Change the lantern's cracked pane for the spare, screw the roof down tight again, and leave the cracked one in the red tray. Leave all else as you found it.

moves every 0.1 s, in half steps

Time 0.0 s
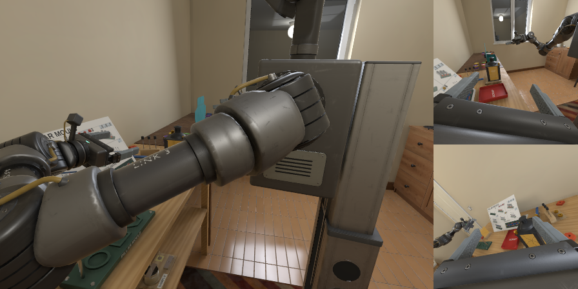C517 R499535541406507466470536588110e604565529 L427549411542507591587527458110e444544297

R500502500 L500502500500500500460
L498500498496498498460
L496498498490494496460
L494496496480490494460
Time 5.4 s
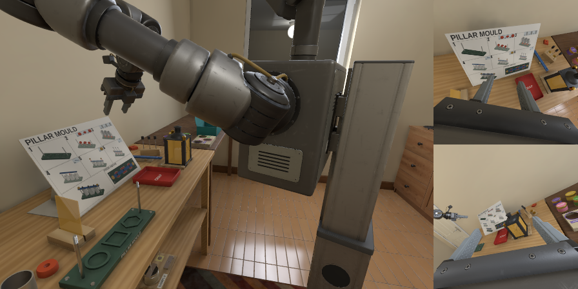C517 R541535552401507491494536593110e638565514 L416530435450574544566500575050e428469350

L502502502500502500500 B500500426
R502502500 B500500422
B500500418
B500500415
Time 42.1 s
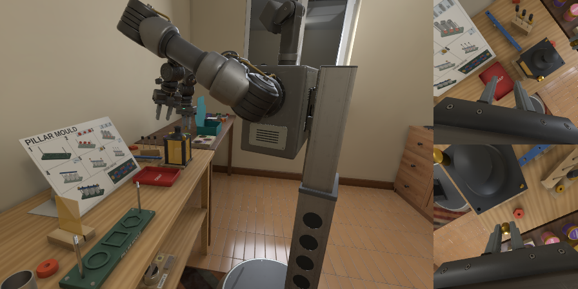C517 R459574556500600500411500546018e516484566 L439549497473594523585512551036e444467423

R534558520500536500500 L550548550478528486500
R532564520500536500500 L550548550478528484500
R530568518500536500500 L548546548480528484500
R528570516500536500500 L548544548480528482500
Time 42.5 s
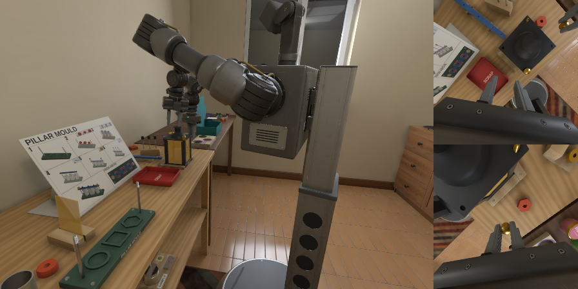C517 R465587561500600500426500567018e519492574 L450558507487598512595509531036e448472439

R528572516500538500500 L548544546482526482500
R528574516500538500500 L546542544482524484500
R528574516500536500500 L534532534486520488500
R526572516500536500500 L524522524492520492500
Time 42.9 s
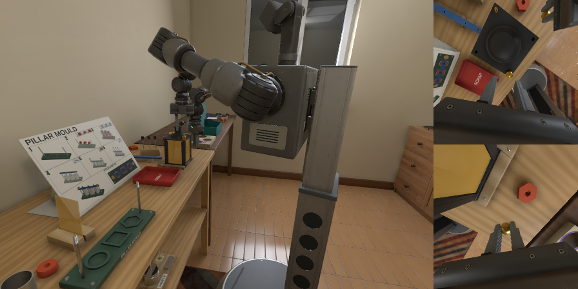C517 R471602564501600500446501584018e522503579 L458565515499600501599501514036e455479454

R522564514500532500500 L512512510496542496500
R518558510500526500500 L504506502498572498500
R512546506 L500500498500588500500
R506536502502506502500 L500502498502592500500
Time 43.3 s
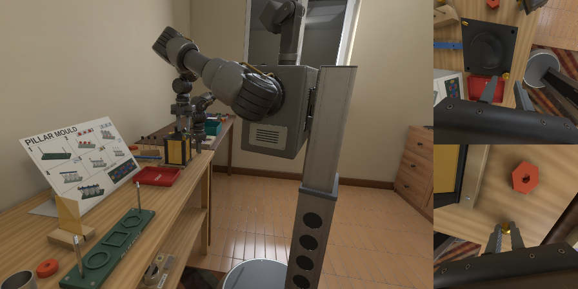C517 R474613566501600499460501591018e524512582 L459566516500600500594500465036e458477457

R500520498 L500502500502590500500
R500508498500500500500 L500502500500590500500
L500500500500590500500
L500502500500584500500
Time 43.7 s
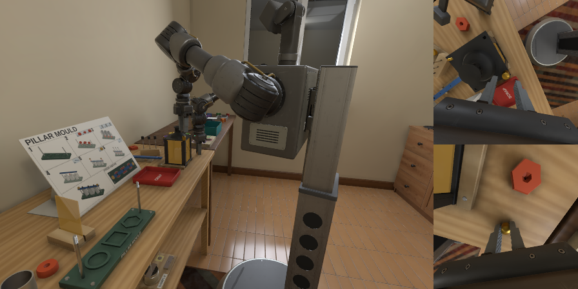C517 R474614566500600500460500592018e524514582 L459566516500600500554500416036e461473457

L500502500500554500500
L500502500500522500500
hold
hold
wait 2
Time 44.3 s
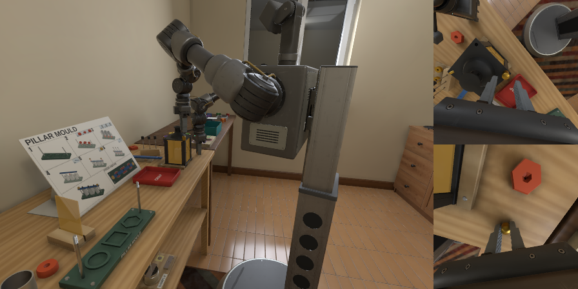C517 R474614566500600500460500592018e524514582 L459566516500600500539500408036e462472457

L500502498
hold
L498500498
hold
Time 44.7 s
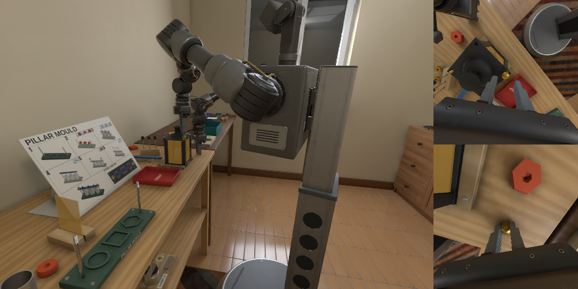C517 R474614566500600500460500592018e524514582 L459566516500600500539500408036e462472457

hold
hold
R500504500500500500516 L502516502500500500492
R500502500 L502530502
R500490500 L502540502500502500500
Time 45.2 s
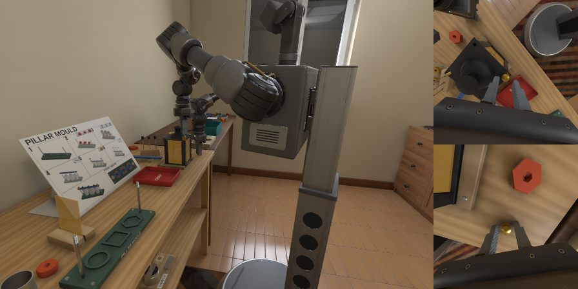C517 R474614566500600500460500592034e524514582 L459570516500600500539500408028e461473458

R500474500 L500540500
R498460500 L502536500
R498456500 L502530500
R500462500 L502518500
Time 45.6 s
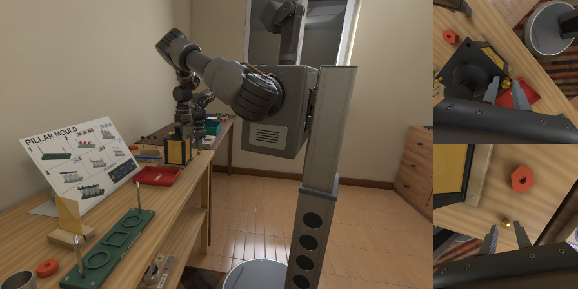C517 R474606566500600500460500592034e525509582 L459576516500600500538500408028e460478459

R502472500
R502486500
hold
hold
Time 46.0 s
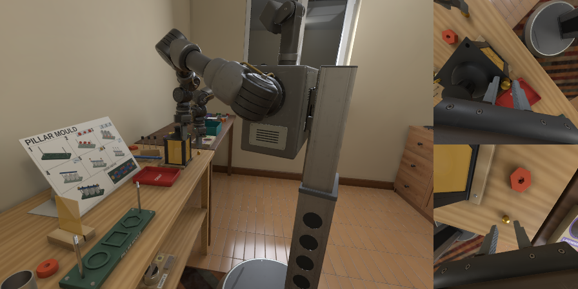C517 R474603566500600500460500592034e526506583 L459577516500600500538500408028e460478460

L498502500500502500472
hold
L500502500
hold
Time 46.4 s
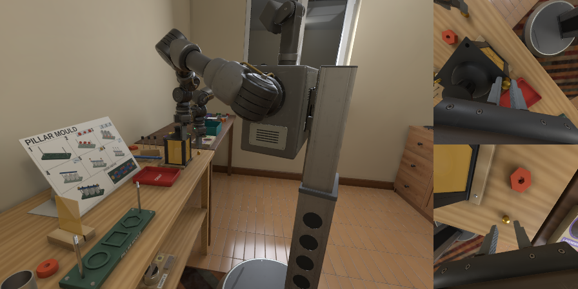C517 R474603566500600500460500592034e526506583 L459577516500600500537500407018e460478460

L500502500500492500500
L500502500500454502500
L500502500500412500500
L500502500500390500500
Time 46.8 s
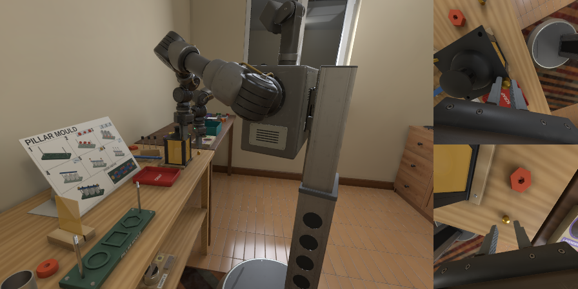C517 R474603566500600500460500592034e526506583 L459577516500600500571500430018e459480459

L500502500502392500500
L500502500500428500500
L500502500500472500500
hold
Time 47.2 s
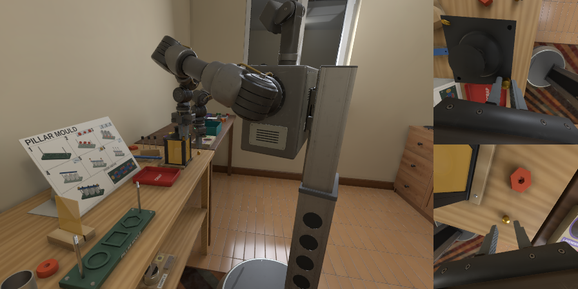C517 R474603566500600500460500592034e526506583 L459577516500600500594500465018e456484459

hold
L500502500500456500500
L500502500500410500500
L500502500500386500500
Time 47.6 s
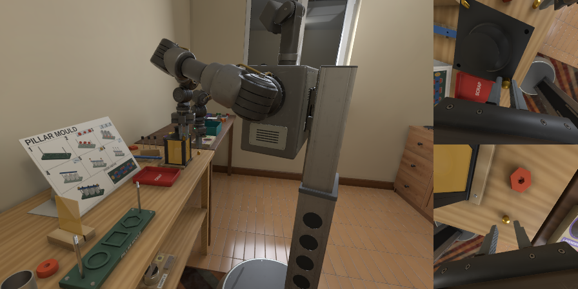C517 R474603566500600500460500592034e526506583 L459577516500600500600500504018e455486458

L498502500500382500500e492516498
L498502500500382500500e498502498
L498502500500386502500e502492498
L498502500500386502500e500496498
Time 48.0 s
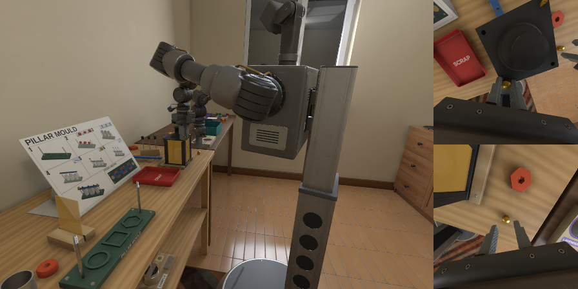C517 R474603566500600500460500592034e526507583 L459576516500600500565500576018e454489458

L498502500500384500500e502494500
L498502500500382500500e502494500
L498502500500384500500e502494500
L498502500500386500500e502492500
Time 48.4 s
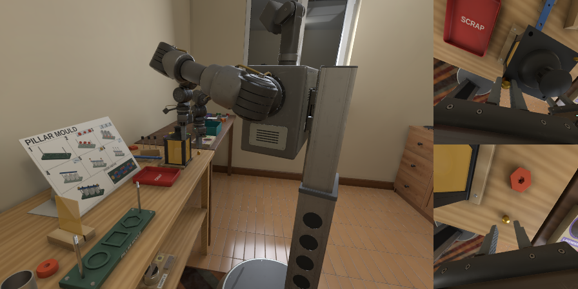C517 R474603566500600500460500592034e526507583 L459576516500600500489500599018e454489458

L498502500500386500500e500498500
L498502498500384500500e502492500
L498502498500384500500e500494498
L498502498500384500500e502494500
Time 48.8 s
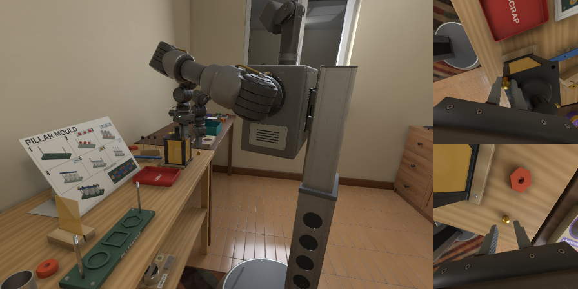C517 R474603566500600500460500592034e526507583 L459576517500600500420500559018e454489458

L498502498500384500500e502494500
L498502498498384500500e502496500
L498502498498384500500e502494500
L500502498500384500500e500498500
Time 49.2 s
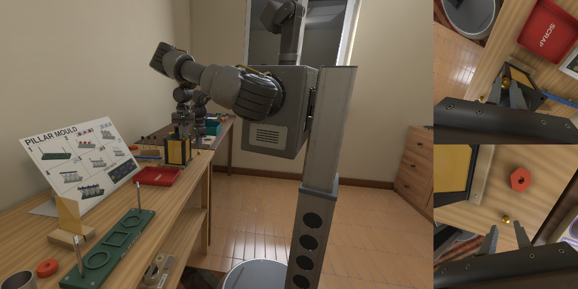C517 R474603566500600500460500592034e526506583 L459576517500600500402500482018e454489458

L500502498500390500510
L500502498500428500500
L500502498500476500500
L502502498500540500500
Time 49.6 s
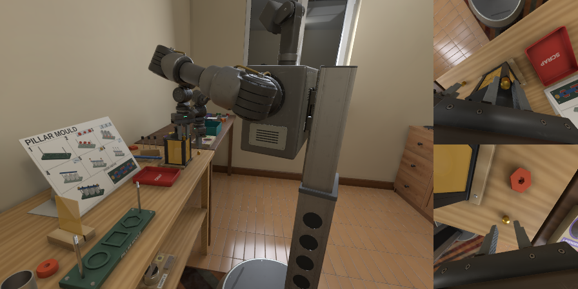C517 R474603566500600500460500592034e526507583 L459576516500600500416500446028e453491458

L502502500500588500500
L502502500500612500500e516464504
L500502500500618500500
L500500498500618500500
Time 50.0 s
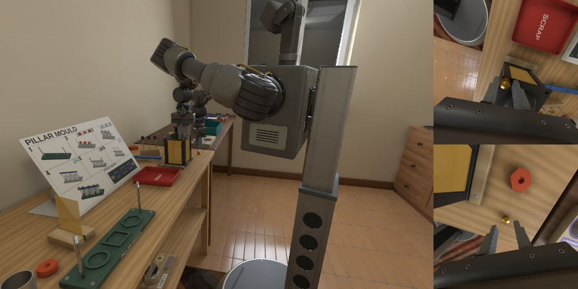C517 R474603566500600500460500592034e526506583 L459576516500600500402500521028e455486458

L500502498500616500500
L500502500500616500500e520466504
L500502500500616500500
L500500500500616500500
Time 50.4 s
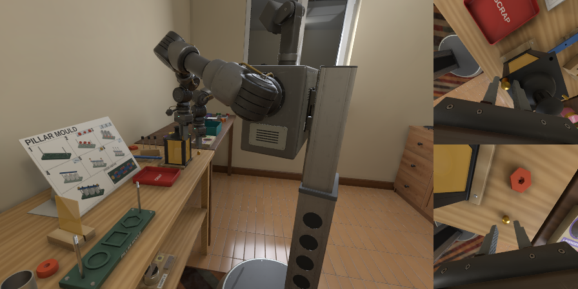C517 R474603566500600500460500592034e526507583 L459576516500600500450500587028e459480459

L500500500500616500500e510482500
L500502500500616500500e504494500
L500502500500616500500e500496498
L500502500500618500500e502494498
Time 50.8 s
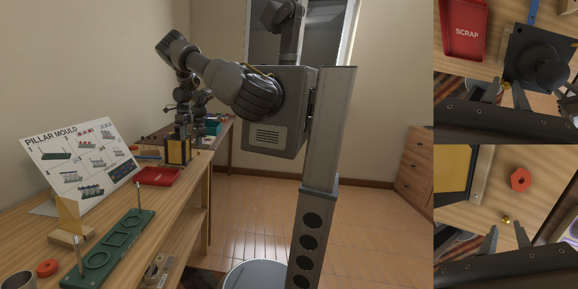C517 R474603566500600500460500592034e526507583 L459576516500600500529500596028e460479460

L500502500500618500500e502494498
L500502500500618500500e498498496
L500502500500616500500
L500502500500616500500e502492498
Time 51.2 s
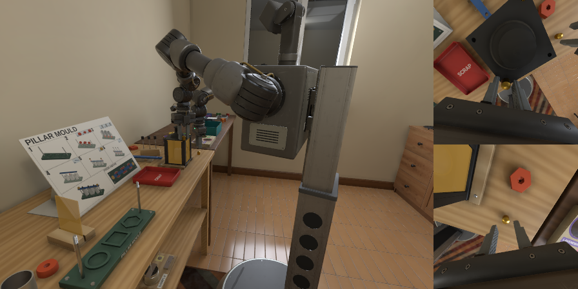C517 R474603566500600500460500592034e526506583 L459576516500600499590500543028e460479460

L500502500500616500500e498496496
L500502500500616500500e494500494
L500502500500616500500
L500502500500618500500e502492496
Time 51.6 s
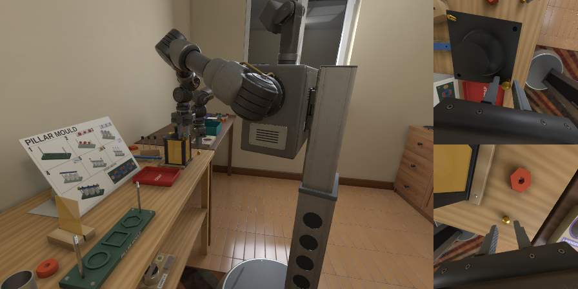C517 R474603566500600500460500592034e526506583 L459576516499600500593500463028e460479460

L500502498500618500500e498498496
L502502498500618500500
L500502500500616500500e502492498
L500502500500616500500
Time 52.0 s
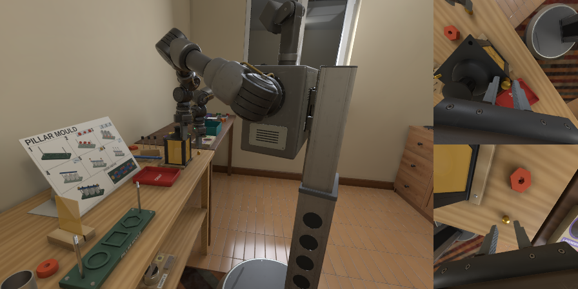C517 R474603566500600500460500592034e526506583 L459576516499600500544501410028e460478459

L500504500500608500472
L500502500500572500500
L500500500500522500500
L500500498500460500500
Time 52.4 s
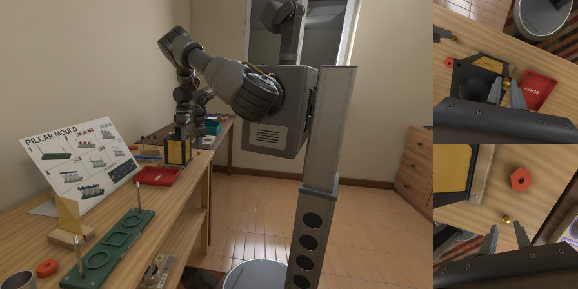C517 R474603566500600500460500592034e526506583 L459576516500600500497500400018e462476460

L500502500500412500500
L500502500500388500500
L500502500500384500500
L500502500500384500500
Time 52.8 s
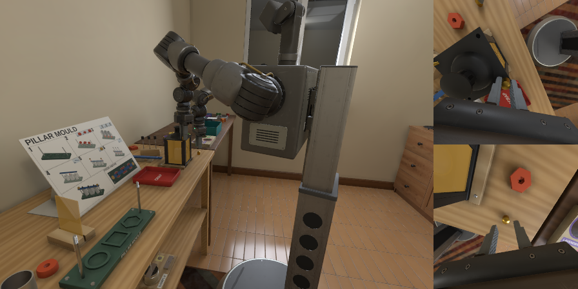C517 R474603566500600500460500592034e526506583 L459576516499600500568500427018e459481459

L500502500500384500500
L500502500502384500500
L500502500502384500500
L500502500502384500500
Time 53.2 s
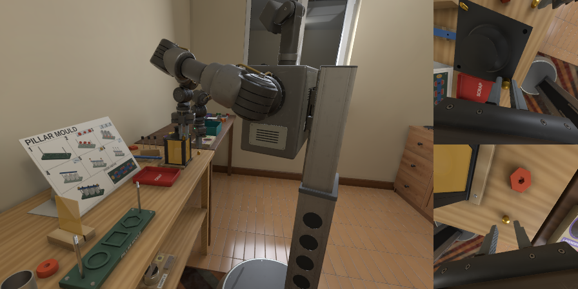C517 R474603566500600500460500592034e526506583 L459576516499600500600501501018e455487458

L500502500500384500500e496508498
L500502500500382500500e500498498
L500502500500382500500e502494500
L500502500500384500500e500496498
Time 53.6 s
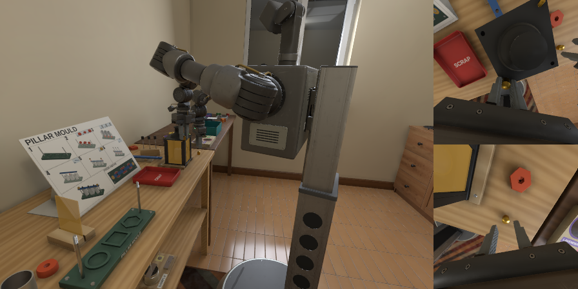C517 R474603566500600500460500592034e526506583 L459576516500600500566500575018e454488458

L500502500500384500500e500496498
L500502500500386500500e502494498
L500502500500384500500e500494496
L498502500500382500500e500496498
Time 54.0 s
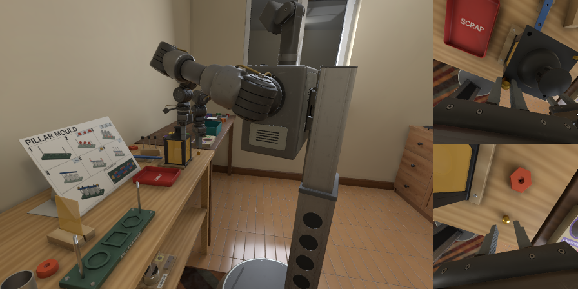C517 R474603566500600500460500592034e526507583 L459576516500600500490500600018e454489458

L498502500500384500500e500494498
L500502500500384500500e500496498
L500502500500382500500e500492496
L500502500500384500500e500494498
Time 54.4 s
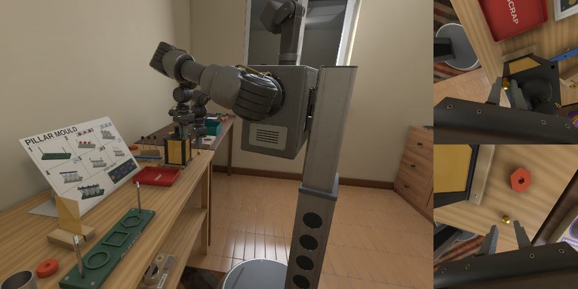C517 R474603566500600500460500592034e526507583 L459576516500600500420500560018e454489458

L500502498500384500500e500494498
L500502498500382500500e500494498
L500502498500384500500e500496498
L500502498500382500500e502494500
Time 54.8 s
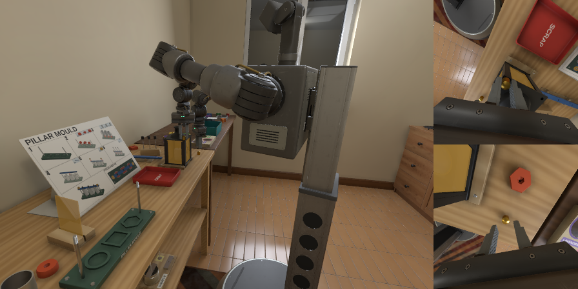C517 R474603566500600500460500592034e526507583 L459576516500600500402500482018e454489458

L500502498500390500510
L500502498500428500500
L500502500500470500500
L500502500500494500500
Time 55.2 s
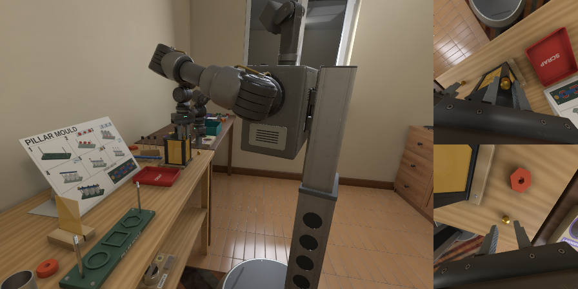C517 R474603566500600500460500592034e526507583 L459576516500600500418500442028e453490458

hold
hold
hold
hold
L500500500500546500500e508478500
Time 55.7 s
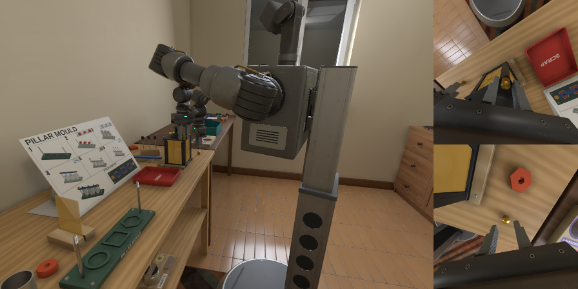C517 R474603566500600500460500592034e526507583 L459576516500600500417500444028e453490458

L500500500500592500500
L500502498500616500500
L502502498500616500500e516466502
L500502498500616500500
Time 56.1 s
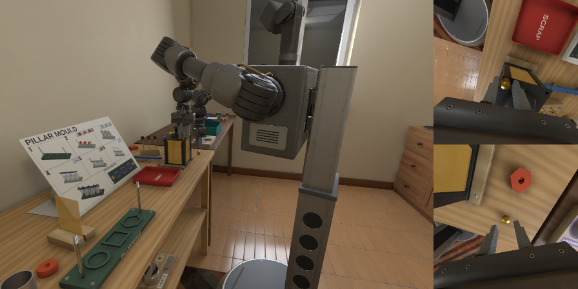C517 R474603566500600500460500592034e526507583 L459576516500600500402500522028e456485458

L500500500500616500500
L500502500500616500500e522464504
L500502500500616500500e516472502
L500502500500616500500
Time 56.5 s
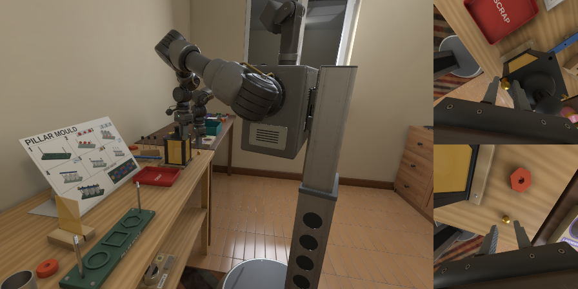C517 R474603566500600500460500592034e526506583 L459576516500600500441501581028e459479459

L500502500500614500500e504492498
L500502500502616500500e500494496
L500502500500618500500e498498496
L500500500500618500500e500496498
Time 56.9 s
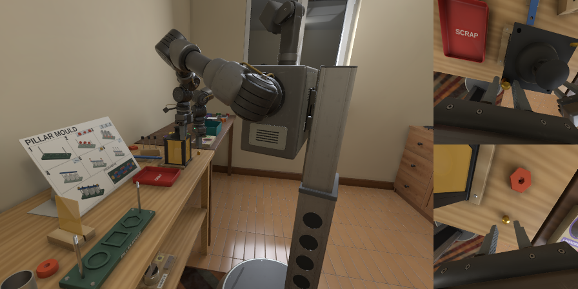C517 R474603566500600500460500592034e526507583 L459576516500600499530501595028e460479459

L500502500500616500500e500494496
L500502500500614500500e502492498
L500502500500618500500e502494498
L500502500500618500500e498498496
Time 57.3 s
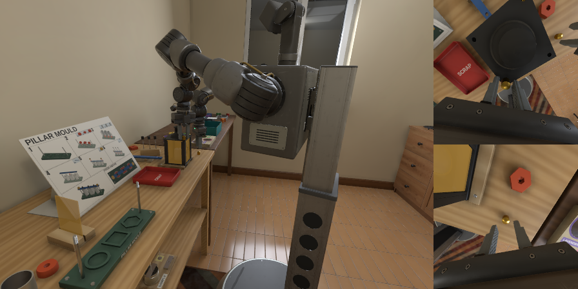C517 R474603566500600500460500592034e526507583 L459576516500600500591500542028e460479460

L500502500500618500500
L500502500500616500500e504490498
L500502500500618500500e498496496
L500502498500616500500e494500494
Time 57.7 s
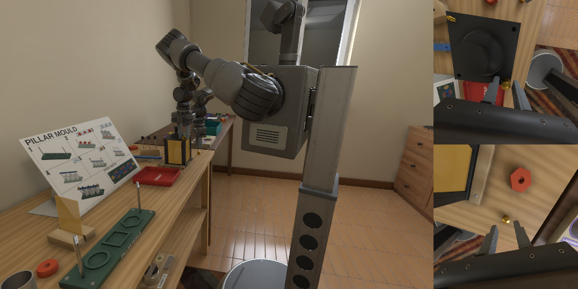C517 R474603566500600500460500592034e526506583 L459576516500600500593500462028e460479460

L500502498500616500500e500494496
L500502500500618500500e502494498
L500502500500616500500e500496498
L502502500500616500500
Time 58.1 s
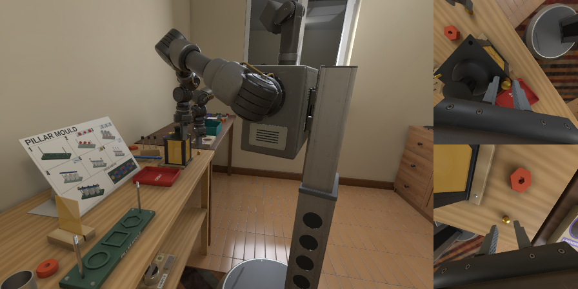C517 R474603566500600500460500592034e526506583 L459576516500600500535500406028e460479459

L500502500500608500472e510484500
L500500500500574500500
L500502500500524500500
L500502500500462500500
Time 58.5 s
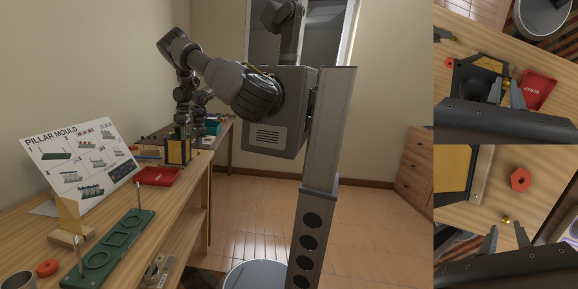C517 R474603566500600500460500592034e526507583 L459576516500600500496500400018e461477460

L500502500500412500500
L500502500500386500500
L500502500500382500500
L500502500500384500500
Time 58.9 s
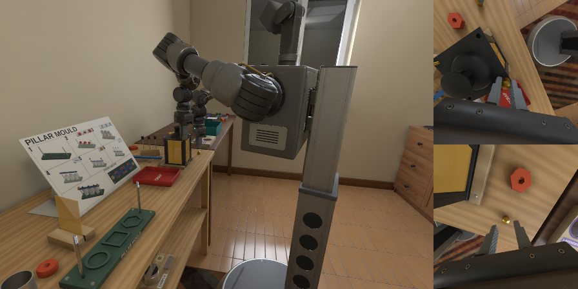C517 R474603566500600500460500592034e526507583 L459576516499600500560500420018e458482459

L500502500500384500500
L500502500502382500500
L500502500502384500500
L500502500502384500500e494508498
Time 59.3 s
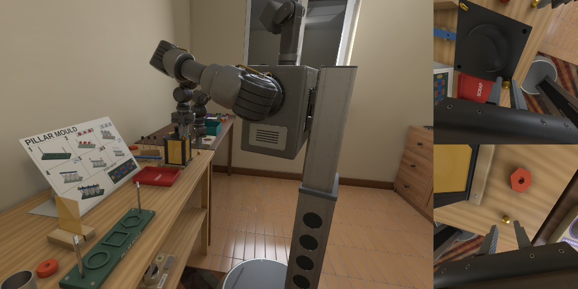C517 R474603566500600500460500592034e526507583 L459576516500600500600500500018e454488458

L500502500500382500500
L500502500500382500500e502494500
L500502500500384500500e502492498
L500502500500384500500e504490500
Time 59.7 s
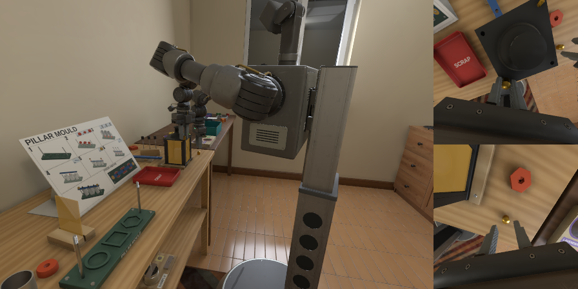C517 R474603566500600500460500592034e526507583 L459576516500600500567500574018e454488458

L500502500500384500500e502492498
L498502500500384500500e500496498
L498502500500382500500e500494498
L498502500500382500500e500496498
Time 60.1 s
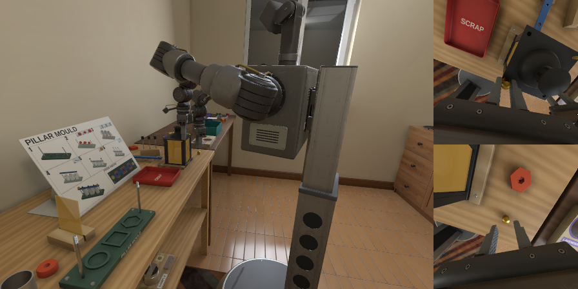C517 R474603566500600500460500592034e526506583 L459576516500600500490500600018e454488458

L498502500500384500500e500496498
L498502500500384500500e500496498
L500502500500384500500e500496498
L500502500500384500500e502492498
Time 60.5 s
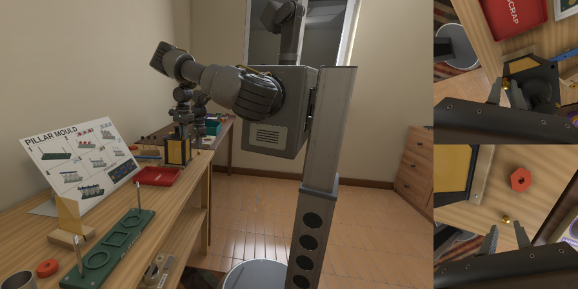C517 R474603566500600500460500592034e526507583 L459576516500600500420500560018e454489458

L500502498500384500500e500494498
L500502498500384500500e500494498
L500502498500382500500e500494498
L500502498500382500500e500498500
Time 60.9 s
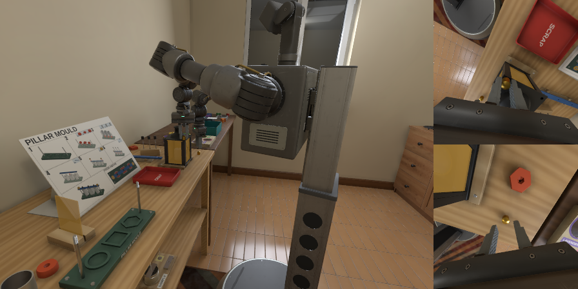C517 R474603566500600500460500592034e526507583 L459576516500600500402500482018e454488458

L500502498500390500510
L500502498500428500500
L500502498500470500500
L502502500500494500500
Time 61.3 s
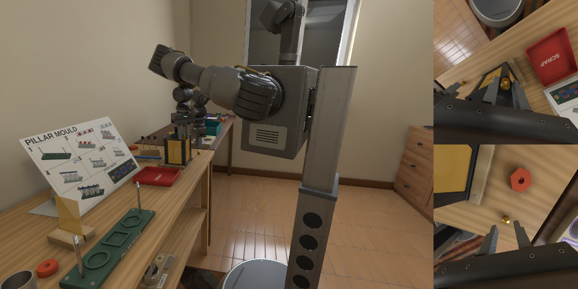C517 R474603566500600500460500592034e526507583 L459576516500600500418500442028e453490457

hold
hold
hold
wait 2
L500500500
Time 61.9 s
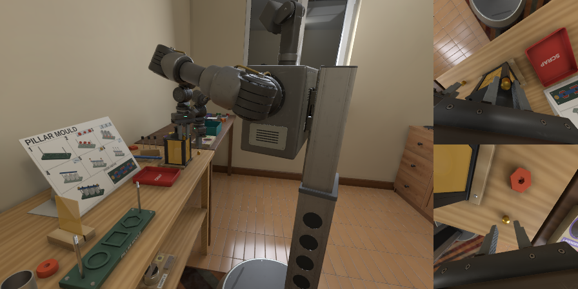C517 R474603566500600500460500592034e526507583 L459576516500600500418500443028e453491458

hold
hold
hold
L500502498500546500500
